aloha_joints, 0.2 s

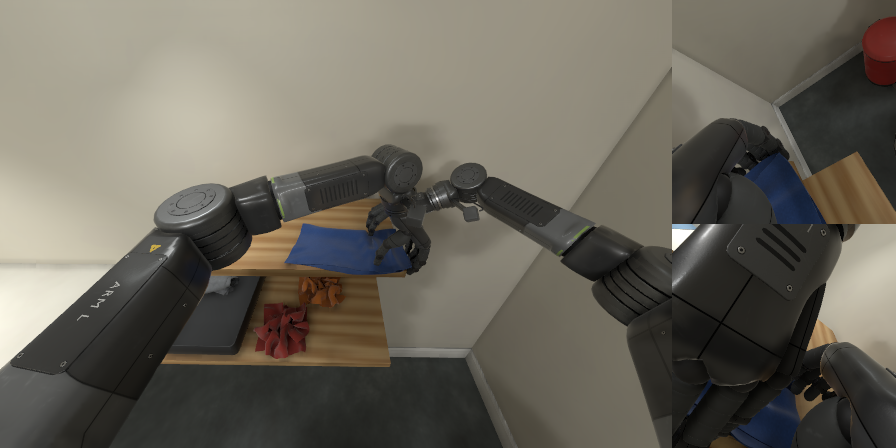R joints 86 42 -80 72 134 -65 -64, 541 -132 343, 3 34 -94, 9 93 34, 67, tips 15 5 124, 21 87 126, 4 87 125, -13 87 121, -28 89 109. L joints 97 -4 -84 67 98 -81 -15, 436 -132 343, -2 35 -94, -6 94 35, 66, tips 15 -7 124, 21 -87 125, 4 -88 125, -12 -88 122, -28 -89 109. Torso joints 399. Base. Head 0 35. Camera 82 -2 707, 81 0 -58, 0 -100 0
[1.695, -0.073, -1.470, 1.169, 1.716, -1.419, -0.254, 0.68, 0.015, -0.007, 0.124, 0.021, -0.087, 0.125, 0.004, -0.088, 0.125, -0.012, -0.088, 0.122, -0.028, -0.089, 0.109, 1.493, 0.734, -1.394, 1.265, 2.338, -1.129, -1.117, 0.69, 0.015, 0.005, 0.124, 0.021, 0.087, 0.126, 0.004, 0.087, 0.125, -0.013, 0.087, 0.121, -0.028, 0.089, 0.109, 0.399, 0.000, 0.000, 0.000, 0.001, 0.618]

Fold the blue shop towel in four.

[1.684, -0.040, -1.451, 1.209, 1.715, -1.393, -0.247, 0.67, 0.015, -0.007, 0.124, 0.021, -0.087, 0.125, 0.004, -0.086, 0.125, -0.012, -0.087, 0.122, -0.028, -0.089, 0.109, 1.521, 0.723, -1.412, 1.265, 2.306, -1.141, -1.084, 0.68, 0.015, 0.006, 0.124, 0.021, 0.086, 0.126, 0.004, 0.087, 0.125, -0.013, 0.088, 0.121, -0.028, 0.089, 0.109, 0.399, 0.000, 0.000, 0.000, 0.001, 0.618]
